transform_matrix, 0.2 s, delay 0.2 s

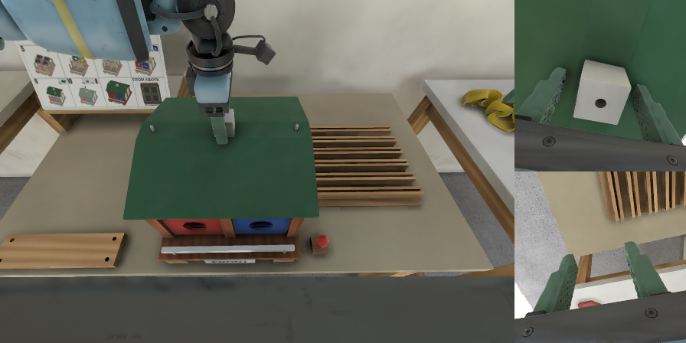R 436 -405 1105, 0 -1 -100, 100 1 0, 50. L 509 68 1007, 0 0 -100, -100 -1 0, 70. Base. Head 0 56. Camera 179 0 1315, 57 0 -82, 0 -100 0
right matrix: -0.008 1.000 0.001 0.436 1.000 0.008 -0.010 -0.405 -0.010 0.001 -1.000 1.105; gripper: 0.050
left matrix: 0.010 -1.000 0.000 0.509 -1.000 -0.010 -0.002 0.068 0.002 0.000 -1.000 1.007; gripper: 0.070
base: 0.000 0.000 0.000
head: -0.002 0.970

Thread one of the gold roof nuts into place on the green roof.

right matrix: -0.008 1.000 0.002 0.436 1.000 0.008 -0.010 -0.405 -0.010 0.001 -1.000 1.105
left matrix: 0.010 -1.000 0.001 0.508 -1.000 -0.010 -0.001 0.068 0.001 -0.001 -1.000 1.046; gripper: 0.045
